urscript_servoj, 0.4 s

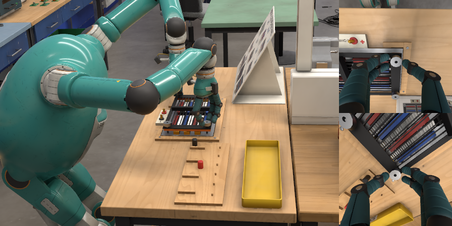R joints 109 65 -61 101 -83 101 -168, 518 -175 58, 0 0 -100, 65 76 0, 27, tips 0 -23 145, 12 22 147, -12 21 147. L joints 148 63 -105 121 -65 72 162, 412 101 58, 0 1 -100, 12 99 1, 27, tips 0 23 145, 12 -21 147, -12 -21 146. Torso joints 364. Base. Camera 575 -1830 779, -10 92 -39, 100 8 -6
servoj([1.9089, 1.1343, -1.0625, 1.7626, -1.4506, 1.7551, -2.9254]) # right
rq_move(201) # right
set_thumb([0.000, -0.023, 0.145]) # right
set_index([0.012, 0.022, 0.147]) # right
set_middle([-0.012, 0.021, 0.147]) # right
servoj([2.5785, 1.1064, -1.8284, 2.1127, -1.1380, 1.2497, 2.8279]) # left
rq_move(200) # left
set_thumb([0.000, 0.023, 0.145]) # left
set_index([0.012, -0.021, 0.147]) # left
set_middle([-0.012, -0.021, 0.146]) # left
set_torso([0.364])
set_base([0.000, 0.000, 0.0000])

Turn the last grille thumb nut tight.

servoj([1.9058, 1.1351, -1.0651, 1.7652, -1.4528, 1.7513, -2.8679]) # right
rq_move(221) # right
set_thumb([0.000, -0.022, 0.146]) # right
set_index([0.012, 0.013, 0.147]) # right
set_middle([-0.012, 0.011, 0.147]) # right
servoj([2.5682, 1.1111, -1.8222, 2.1202, -1.1481, 1.2511, 2.7772]) # left
rq_move(215) # left
set_index([0.012, -0.013, 0.147]) # left
set_middle([-0.012, -0.015, 0.146]) # left
set_base([0.000, 0.000, 0.0001])
